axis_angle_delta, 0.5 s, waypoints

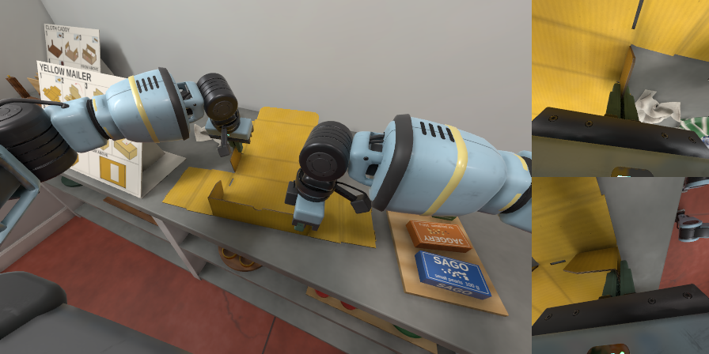R 480 16 825, 0 7 -100, -100 -3 0, 3. L 676 239 851, 41 3 -91, -5 100 1, 3. Base. Camera 220 22 1220, 68 19 -71, 27 -96 0

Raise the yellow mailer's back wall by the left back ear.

right position: 0.0 0.1 -0.5; rotation: -0.38 0.41 -0.83 0.6; gripper: 1.8
left position: -5.3 -0.4 -0.2; rotation: -0.03 -1.00 -0.08 9.0; gripper: 0.4
base: 0.0 0.0 0.0
